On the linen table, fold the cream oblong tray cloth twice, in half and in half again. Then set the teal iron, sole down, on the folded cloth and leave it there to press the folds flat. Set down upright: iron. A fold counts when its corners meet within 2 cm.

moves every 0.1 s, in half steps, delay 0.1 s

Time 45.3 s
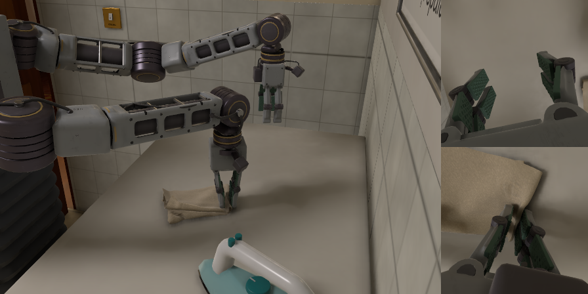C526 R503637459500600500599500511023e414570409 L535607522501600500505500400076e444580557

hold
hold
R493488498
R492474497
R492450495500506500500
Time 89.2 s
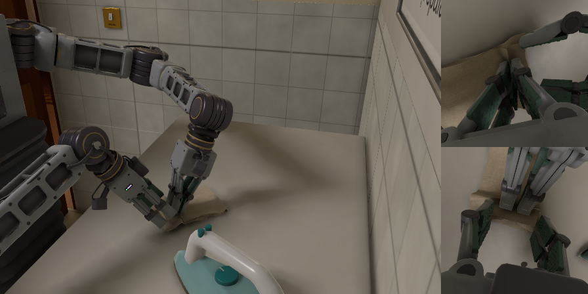C526 R464633444553581527545500411070e375613351 L474634448465591481418460459003e446582548

R504502505
hold
L497496499
hold
hold
R503498503
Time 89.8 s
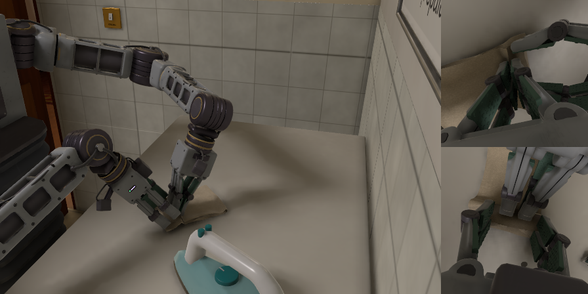C526 R465635445554580526544500410070e375613353 L474634448465591481418460459003e446582548

R508500505
R506502504
R501506502
R498508501
R497506499
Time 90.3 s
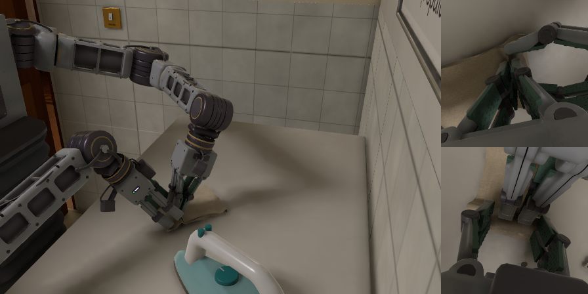C526 R467636446554580526544500410070e376614354 L474634448465591481418460459003e446582548

hold
hold
R499508498
R497510499
hold
hold
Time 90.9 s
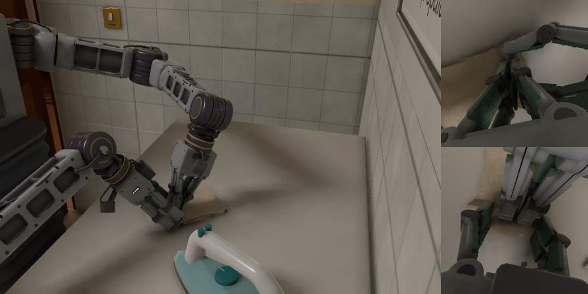C526 R467636446554580527544500410070e376614354 L474634448465592481418460459003e446582548

hold
L503496501
L506494504502500499500
L508492505501500497500
L508492505501500497500
L508492505501500497500
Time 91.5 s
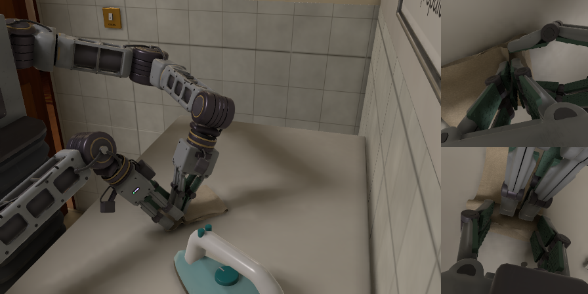C526 R467636446554580527544500410070e376614354 L476633449465592481418461458003e447581548

L508494503503500497500
L508494503503500497500
L508492503502500495500
L508492505502500493500
L504494505502500495500
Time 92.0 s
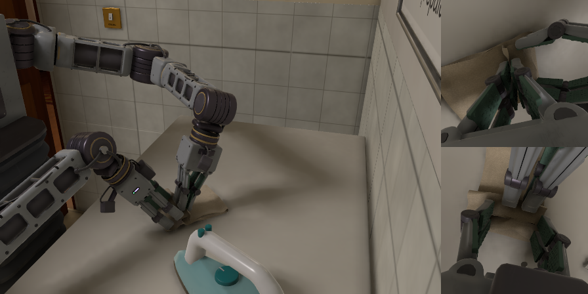C526 R467636446554580527544500410070e376614354 L478632450469594483417465458003e447580548

hold
L497498499
hold
hold
L511482506502500495500
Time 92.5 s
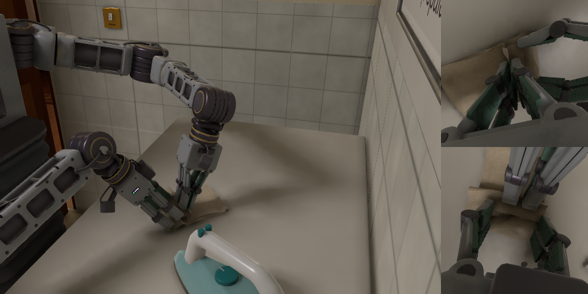C526 R467636446554580527544500410070e376614354 L479631451470594484416466457003e447579548

L523464515505500490500
L531444518508500486500e506464500
L534434521509498484500e509456496
L542432525509496484500
L547440527509496484500
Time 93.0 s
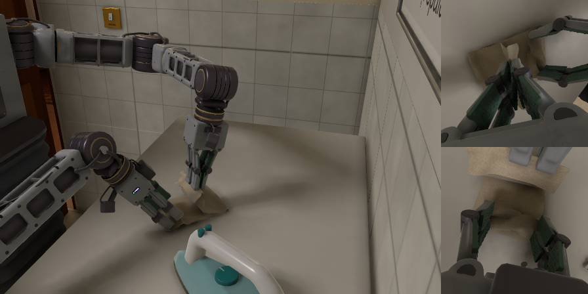C526 R467636446554580527544500410070e376614354 L487619455481598489413479455003e448572549

L555454530509498484500
L563472536509498484500
L568494538508498486500
L567510536508498486500
L565528535506500489500
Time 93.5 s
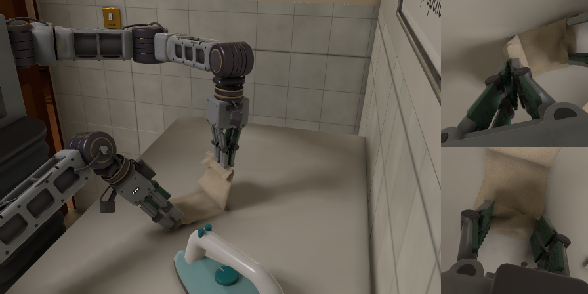C526 R467636446554580527544500410070e376614354 L504612465495600496413494452003e449566549

L560540533505500492500
L552552529e504510483
L545554523
L532544518
L522530513
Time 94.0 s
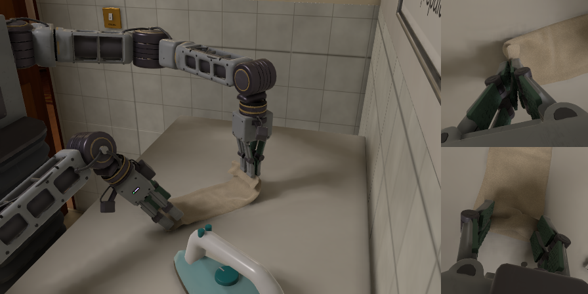C526 R467636446554580527544500410070e376614354 L519624473500600500413499451003e449568546

L511514506
hold
hold
hold
L497498499
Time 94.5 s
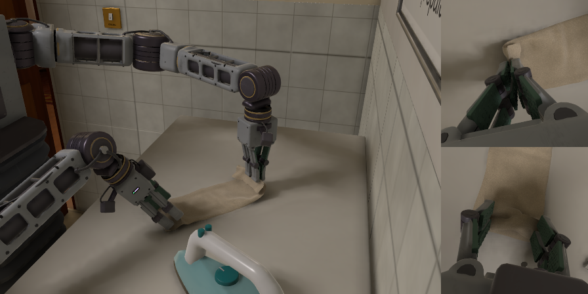C526 R467636446554580527544500410070e376614354 L521627474500600500413500451003e449570545

hold
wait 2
L508500505
L517502511
L520504512
L521504511
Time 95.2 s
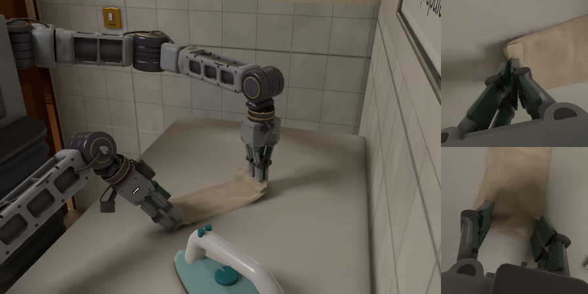C526 R467636446554580527544500410070e376614354 L524628476500600499413500451003e450570545

L517502511
L511500506
L505500502
L500498500
hold
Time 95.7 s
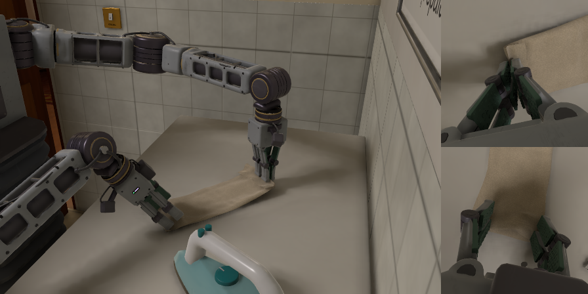C526 R467636446554580527544500410070e376614354 L528630477500600499413500451003e450570542

hold
hold
R497498499
R497490499
R497488499
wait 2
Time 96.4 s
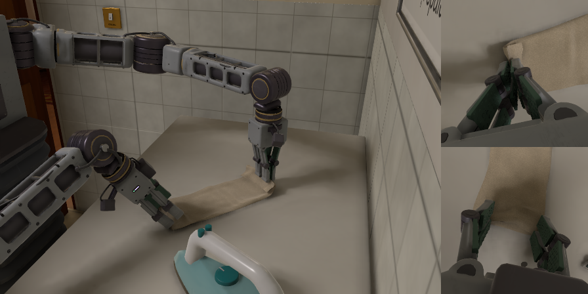C526 R467635446554580526544500410070e376614354 L528630477500600499413500451003e450570543

hold
R497494503500508500472e507498506
R495490508500514500500e511498511
R491490510502516499500
R490494508500516500500
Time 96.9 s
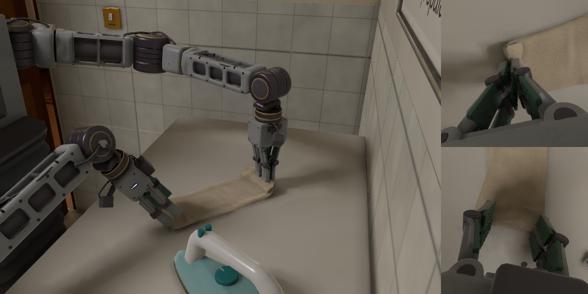C526 R467634447555580524539500408060e378613355 L528629477500600499413500451003e450570543

hold
hold
R499498498
hold
hold
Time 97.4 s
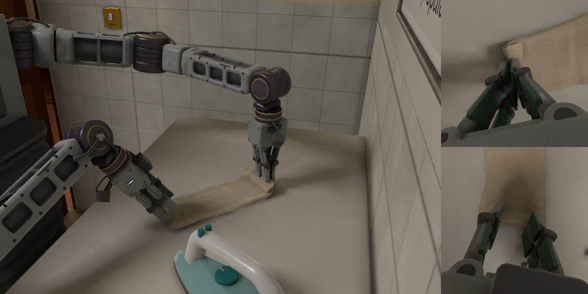C526 R466634448557580520533500406042e378614357 L528630477500600499413500451003e450570543

R502494506502506499500
R509490512502514499500
R511494513497516499500
R508502510495512498500
R502510506497506499500
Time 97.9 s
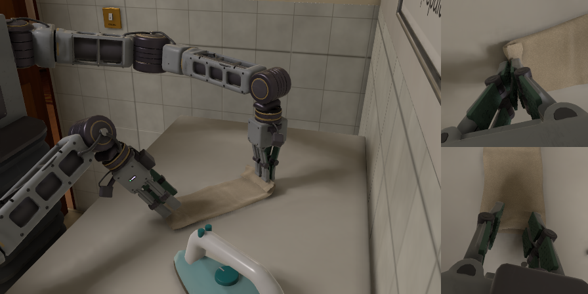C526 R468633450558580515525500403042e381615361 L528630477500600499413500451003e450570543

R498514501
R497510499
hold
hold
R497504497505498502500
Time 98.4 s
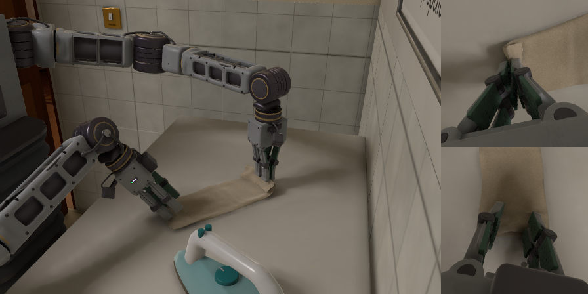C526 R469635451559580512522499403042e381616363 L528629477500600499413500451003e450570543

R497504497510498503500
R499504496507498502500
R497504497
hold
hold
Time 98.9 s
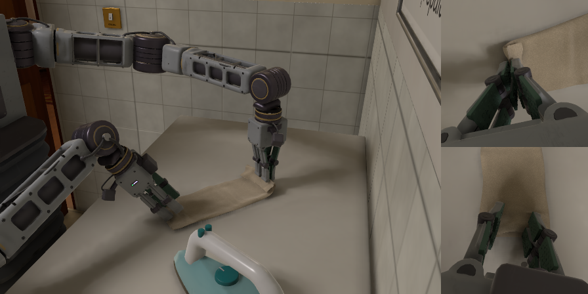C526 R468636451558580517524503403042e380617361 L528630477500600499413500451003e450570543

R497506508498496501519
R494508517497494499500
R494508513
hold
hold
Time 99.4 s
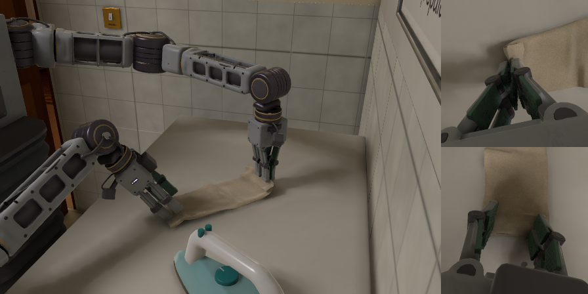C526 R468636453558579517526502403061e381617363 L528630478500600499413500451003e450570543

hold
R497496499
R497488499
R496474500
R490460497
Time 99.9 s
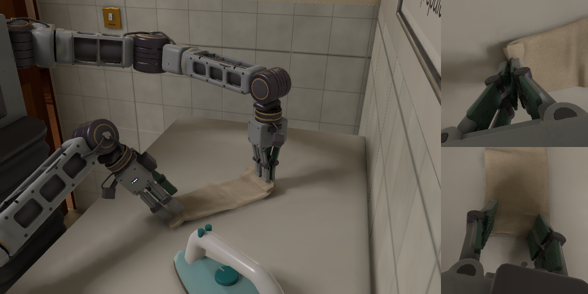C526 R468636453558580517526502403061e381616363 L528630477500600499413500451003e450570542

R484454493
R482456492
R489472494
hold
hold
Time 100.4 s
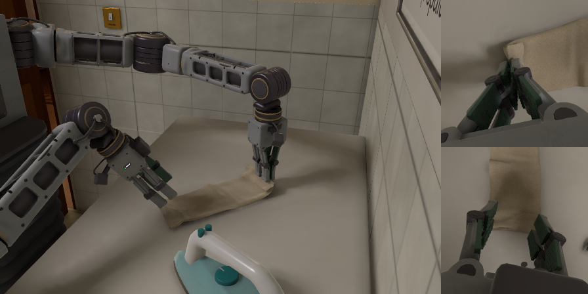C526 R465626452558579518526502404061e382614362 L528630478500600499413500451003e450570543

hold
R488496492498492505511 L492476497498502501500
R476494483494486511500 L486452491499502503500
R469492475490480512500e501478474 L475434486498502505500
R466492472491476514500e499476470 L464428479497504508500
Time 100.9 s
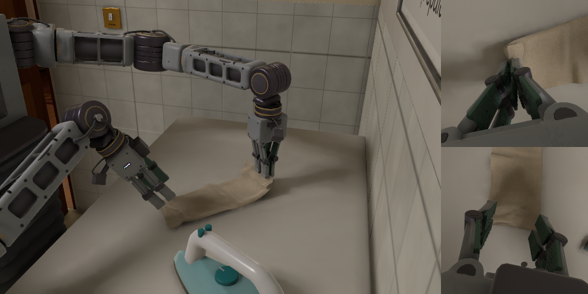C526 R463626450554582518531501405070e382613360 L527625477499600499412499452003e450568543

R464494469492474518500 L455430477495504510500
R465494471492474518500 L444438470494504513500
R470494477492480514500 L434456468493502516500e500492500
R480494486497486510500 L428470463491502516500e502494499
R489496494 L425484460491504516500e501506497
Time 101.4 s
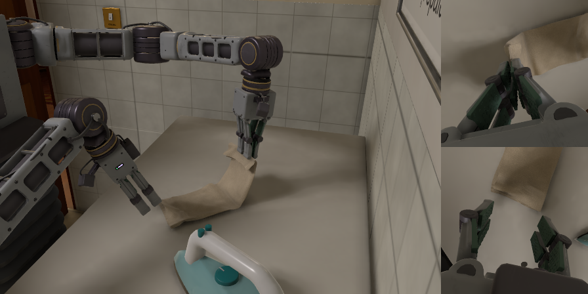C526 R455625443537590522552499414072e381608353 L514609470489599494411488455003e450564545

R497498497499498503500 L424496459491504516500
R497498499 L425514460494502517500
L427526462494502517500
L430538463493504516500
L438546468492504514500
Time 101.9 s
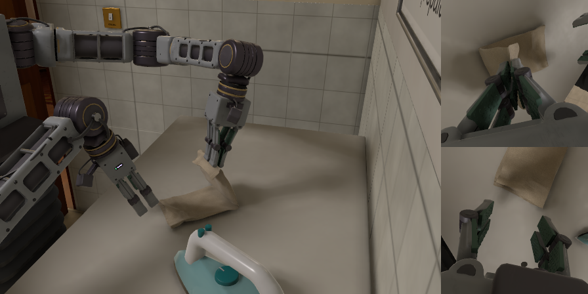C526 R454624442534591522555500416072e381607352 L494610459474596487413472459003e449568547

L446556471494504513500
L454560475495504510500e496532491
L465550481497502508500e497524493
L479534489498502505500e497520493
L488518496e500508494
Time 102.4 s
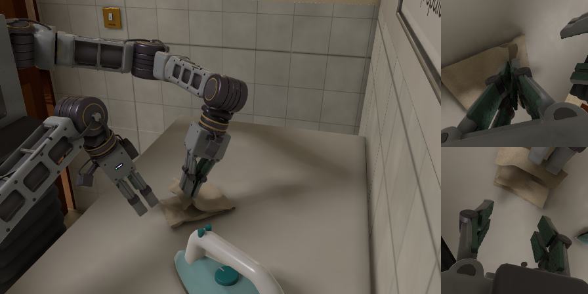C526 R454624442534591522554500416072e381607352 L481625452464592484415461464003e448577547

L496502500e500502496
hold
hold
hold
hold
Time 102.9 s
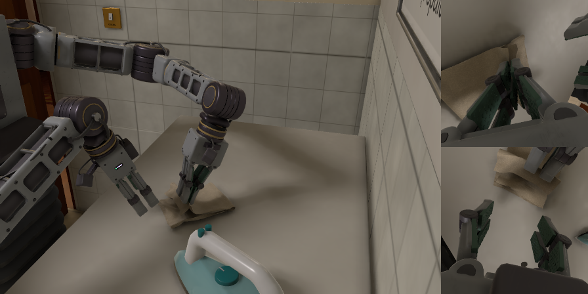C526 R454624442534591522554500416072e381607352 L480628451463592484416460465003e448578546

L496508495501500497500
L493520492503500492500
L490526491507500484500
L491522493508500477500
L494516496511500472500
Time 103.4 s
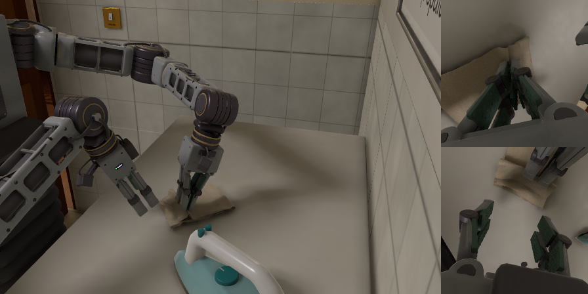C526 R454624442534591522554500416072e381607352 L479633450471595487413468463003e448579546

L497510499511500472500
L497504499506500483500
hold
hold
R498498501
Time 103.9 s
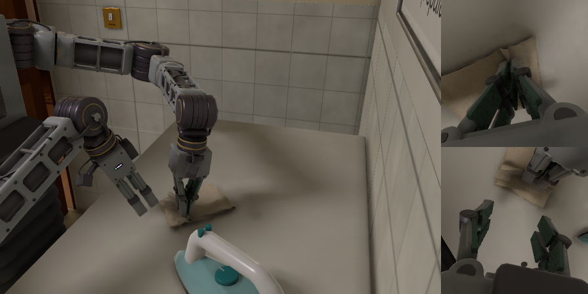C526 R454624442534591522555500416072e381607352 L479635449486599493409485462003e448578546

hold
L496496501503500492523
L494496500509500479500
L493496498510500477500
L495496498506500487500
